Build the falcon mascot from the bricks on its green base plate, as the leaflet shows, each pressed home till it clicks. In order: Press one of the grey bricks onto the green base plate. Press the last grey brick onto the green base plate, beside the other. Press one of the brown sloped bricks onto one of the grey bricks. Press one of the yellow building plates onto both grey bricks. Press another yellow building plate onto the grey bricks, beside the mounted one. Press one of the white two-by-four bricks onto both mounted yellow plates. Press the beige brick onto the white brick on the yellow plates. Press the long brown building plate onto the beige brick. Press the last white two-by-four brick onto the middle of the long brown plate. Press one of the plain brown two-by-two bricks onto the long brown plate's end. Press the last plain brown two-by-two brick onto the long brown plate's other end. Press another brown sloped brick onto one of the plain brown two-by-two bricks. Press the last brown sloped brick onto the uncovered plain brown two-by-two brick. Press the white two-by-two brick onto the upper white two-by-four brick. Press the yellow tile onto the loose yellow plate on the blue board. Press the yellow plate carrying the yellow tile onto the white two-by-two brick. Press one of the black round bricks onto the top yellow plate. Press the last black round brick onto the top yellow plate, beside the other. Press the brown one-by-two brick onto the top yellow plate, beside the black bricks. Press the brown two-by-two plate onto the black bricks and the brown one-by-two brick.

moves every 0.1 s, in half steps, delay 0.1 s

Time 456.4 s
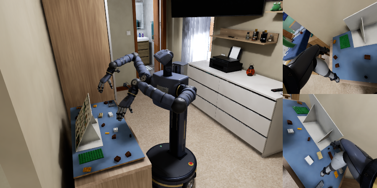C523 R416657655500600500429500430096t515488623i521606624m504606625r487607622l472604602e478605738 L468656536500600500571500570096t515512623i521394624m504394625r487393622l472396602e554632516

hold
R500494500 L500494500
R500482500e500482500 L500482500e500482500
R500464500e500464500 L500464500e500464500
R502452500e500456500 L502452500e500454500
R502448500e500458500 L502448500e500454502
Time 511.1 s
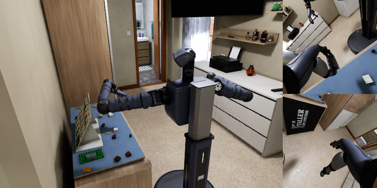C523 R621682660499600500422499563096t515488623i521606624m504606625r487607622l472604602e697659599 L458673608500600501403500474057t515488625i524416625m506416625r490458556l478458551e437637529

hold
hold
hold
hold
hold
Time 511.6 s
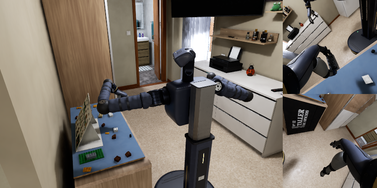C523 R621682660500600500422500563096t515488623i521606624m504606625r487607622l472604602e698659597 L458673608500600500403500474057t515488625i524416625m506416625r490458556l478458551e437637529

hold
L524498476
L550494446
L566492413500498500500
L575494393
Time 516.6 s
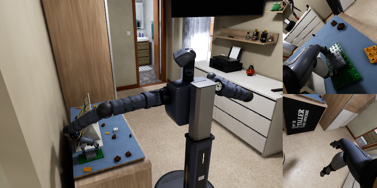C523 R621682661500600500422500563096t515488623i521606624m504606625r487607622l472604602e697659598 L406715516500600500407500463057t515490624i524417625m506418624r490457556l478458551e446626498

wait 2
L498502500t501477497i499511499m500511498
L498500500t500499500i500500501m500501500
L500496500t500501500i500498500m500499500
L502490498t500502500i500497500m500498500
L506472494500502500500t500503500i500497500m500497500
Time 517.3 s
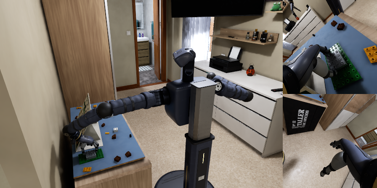C523 R620682661500600500422500563096t515488623i521606624m504606625r487607622l472604602e697659598 L406714516500600500407500463062t515492624i524415626m506416625r490457556l478458551e446626497

L519458483500508500500t500508499i500493500m500492500r500501502l500501501
L551460458500522500500m500492501r500502506l501503503
L584472440500536500500t500504500i500497500m500496501r500501504l501502505
L604480439500548500500t500500501r500503504
L613486450500556498500m500501500r500501505l500500502
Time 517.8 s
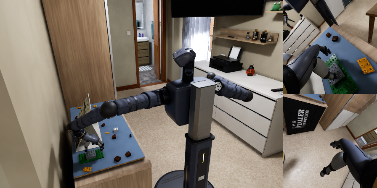C523 R620682661500600500422500563096t515488623i521606624m504606625r487607622l472604602e697659598 L419706506499600500402499483077t515500624i524408626m506408626r490459560l479461555e454619485

L618490468500560498500l500499503
L619490488500564498500t500499500r500499504
L615492510500566498500l500500502
L610494533500566498500
L598496558500566498500l500500501e496488506
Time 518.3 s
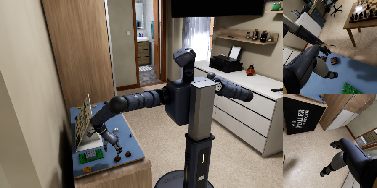C523 R621682661500600500422500563096t515488623i521606624m504606625r487607622l472604602e697659598 L450703502499600500408499540074t515498625i524409626m506408626r490460566l478460558e470606473

L586496578500566498500l501500501e468508524
L567498598500564498500e437530544
L549500607500562498500l501501501e416552568
L532502612500556498500e408570588
L518504611500550498500e414580596
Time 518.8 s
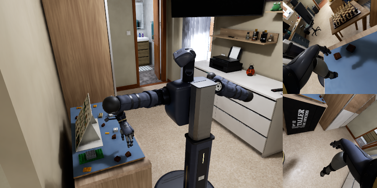C523 R621682661500600500422500563096t515488623i521606624m504606625r487607622l472604602e697659598 L469702526500600500447500585074t515498625i524409626m506408626r490460566l479461560e459610482

L505504600500540500500e432572595
L496504584500530500500e449556582
L492506565500520500500
L491506547502514500500
L495506522
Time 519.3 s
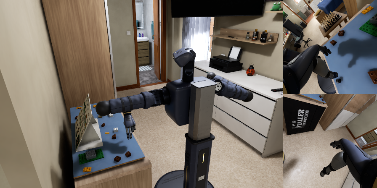C523 R620682661500600500422500563096t515488623i521606624m504606625r487607622l472604602e697659598 L469703549500600499475501597074t515498625i524409626m506408626r490460566l479461560e442627506

hold
hold
hold
hold
B500500509
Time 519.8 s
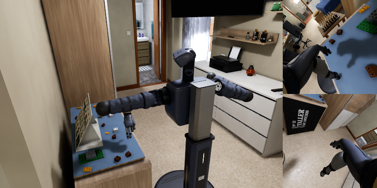C523 R620682661500600500422500563096t515488623i521606624m504606625r487607622l472604602e697659598 L469704551500600500476500597074t515498625i524409626m506408626r490460566l479461560e441629508

B500500525
R498500500 B500500542
L498500498 B500500555
B500500564
R498500500 L500500498 B500500567
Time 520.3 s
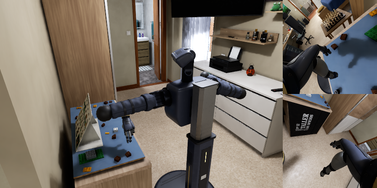C523 R604682665500600500414500552096t515488623i521606624m504606625r487607622l472604602e690659611 L468704536500600500464500593074t515498625i524409626m506408626r490460566l479461560e445629494

B500500564
B500500556
B500500544
B500500528
R502500501
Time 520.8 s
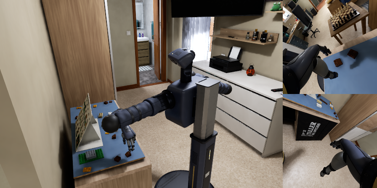C523 R577682668500600500406500533096t515488623i521606624m504606625r487607622l472604602e672658634 L471704513500600500445500584074t515498625i524409626m506408626r490460566l479461560e459628465

R504500501 L501498504
hold
hold
hold
L500504500i500499500m500501500
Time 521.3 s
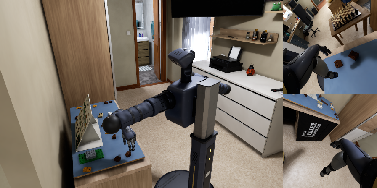C523 R577682668500600500405500532096t515488623i521606624m504606625r487607622l472604602e671659635 L472704513500600500445500583074t515498625i524409626m506408626r490460566l479461560e460629464

L501524498t500496500i500503500m500505500
L499546498
L499552498t500496500i500503500m500505500
L500546500t500496500i500504500m500505500
L500532500t500496500m500505500
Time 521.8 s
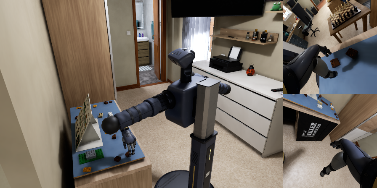C523 R577682668500600500405500532096t515488623i521606624m504606625r487607622l472604602e671659635 L472713513500600500445500583066t515494625i524412626m506414626r490460566l479461560e458631466

L500518500t500496500i500504500m500505500
Lt500496500i500504500m500505500
Lt500496500i500504500m500505500
Lt500496500i500504500m500505500
Lt500496500i500505500m500506500
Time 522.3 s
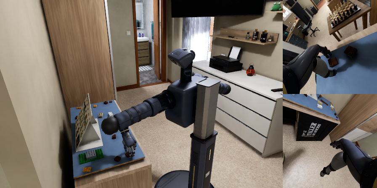C523 R577682668500600500405500532096t515488623i521606624m504606625r487607622l472604602e671659635 L472716513500600500445500583053t515488625i524418626m506422626r490460566l479461560e457633467

Lt500496500i500505500m500505500
Lt500496500i500505500m500506500
Lt500496500i500506500m500506500
Lt500496500i500506500m500506500
Lt500495500i500506500m500506500
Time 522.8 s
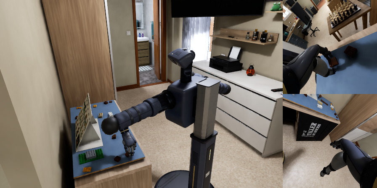C523 R577682668500600500405500532096t515488623i521606624m504606625r487607622l472604602e671659635 L472716513500600500445500583038t515482625i524427626m506431626r490460566l479461560e457633467

Lt500495500i500506500m500506500
Lt500495500i500506500m500506500
Lt499500500i500506500m500501500
Li500506500m500500499
L500496500t500490498i499504498m500506497r500500499l500500499
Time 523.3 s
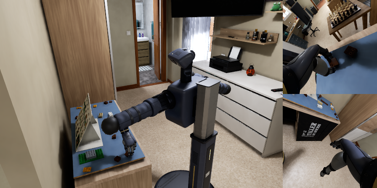C523 R577682668500600500405500532096t515488623i521606624m504606625r487607622l472604602e671659635 L472716513500600500445500583029t515480625i524435626m506436626r490460566l479461560e457633467

L497476495500496500500t502473493i498510497m500513495r500500497l500500498
L487454486500488500500t505460485i498516494m499519492l500500497
L459450469500472500500t505457482i498519492m499521490r500500497l501500497
L430458453500454500500i497520492m498522489r500500497
L410472451500440500500t505459483r500500497l501499497
